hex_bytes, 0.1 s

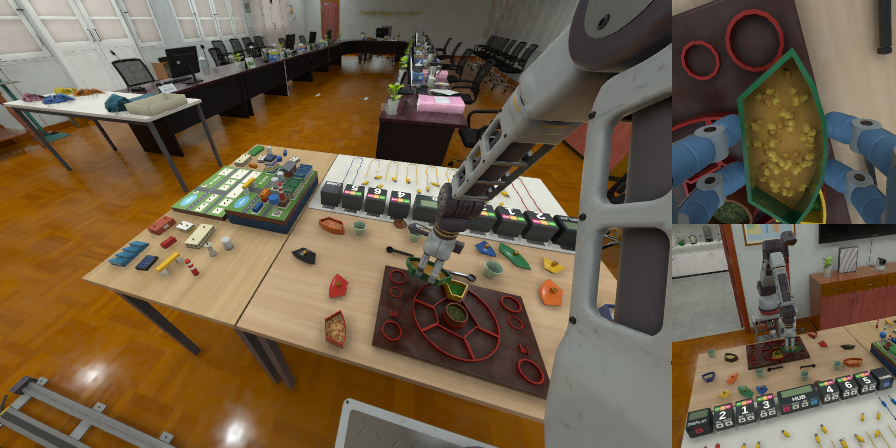R 278 551 407, 0 100 0, 54 0 84, 50, tips 18 -33 146, 18 33 146, -18 33 146, -18 -33 146. Base. Head 15 42. Camera 654, 0 67 74, 100 0 0

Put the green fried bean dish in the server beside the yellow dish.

69E82380280A8009CBB8E800800800800800800800800800800800800800800800800800
